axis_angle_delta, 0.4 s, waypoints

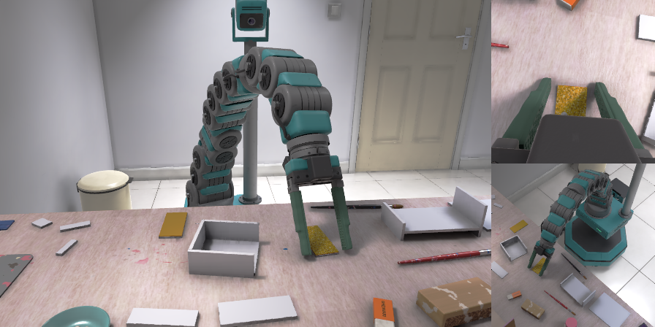R 765 196 777, 56 9 -83, 14 -99 0, 56. Camera 1265 33 1098, -94 7 -34, 8 100 -1

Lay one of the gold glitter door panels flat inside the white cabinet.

position: 0.1 0.0 0.1; gripper: 3.6
